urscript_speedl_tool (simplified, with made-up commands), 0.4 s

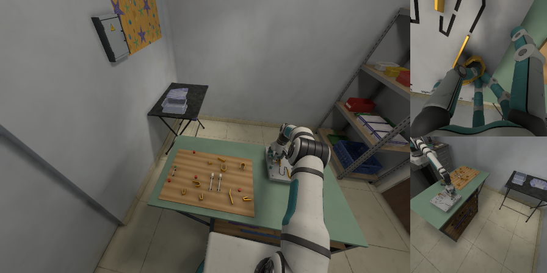R 473 828 641, -3 100 -1, -70 -1 71, 7, tips 0 -9 146, 89 -29 145, 7 10 147, -8 10 148, -89 -29 145. Base. Head 11 44. Camera 1713, 0 70 72, 100 0 0

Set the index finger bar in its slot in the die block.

speedl(in_tool([0.025, 0.019, -0.062, 0.00, 0.00, -0.05]), a=5)
rq_move(234)
set_thumb([0.000, -0.006, 0.002])
set_index([0.037, -0.011, -0.021])
set_middle([0.003, 0.003, 0.000])
set_ring([-0.003, 0.003, 0.000])
set_little([-0.038, -0.013, -0.021])
set_base([0.000, 0.000, 0.000])
set_head([0.00, 0.00])
